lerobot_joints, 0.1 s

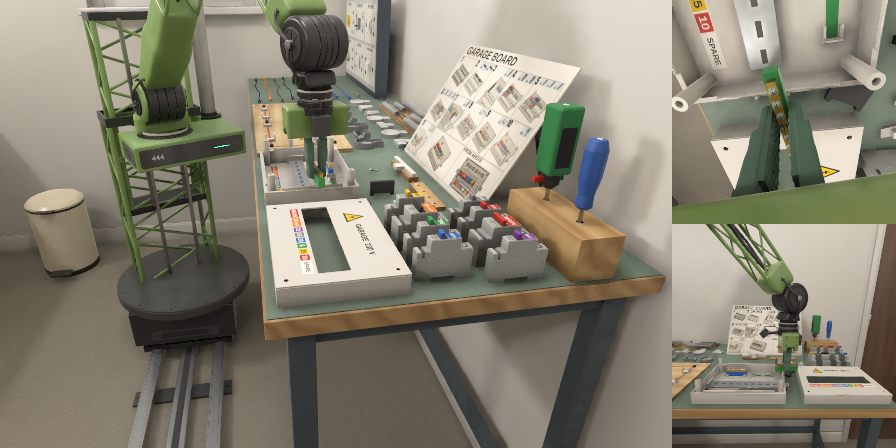R joints -4 39 95 -1 46 21, 891 50 60, 0 -1 -100, 30 95 -1, 11. Torso joints 558. Base. Camera 1594 -394 377, -73 51 -45, 57 82 0
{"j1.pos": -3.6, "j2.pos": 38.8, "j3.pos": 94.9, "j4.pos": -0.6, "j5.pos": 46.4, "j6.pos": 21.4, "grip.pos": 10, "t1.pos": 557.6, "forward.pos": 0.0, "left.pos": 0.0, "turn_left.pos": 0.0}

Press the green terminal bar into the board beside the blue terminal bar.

{"j1.pos": -7.1, "j2.pos": 37.3, "j3.pos": 99.1, "j4.pos": 0.1, "j5.pos": 43.5, "j6.pos": 29.2, "grip.pos": 0, "t1.pos": 557.6, "forward.pos": 0.0, "left.pos": 0.0, "turn_left.pos": 0.0}
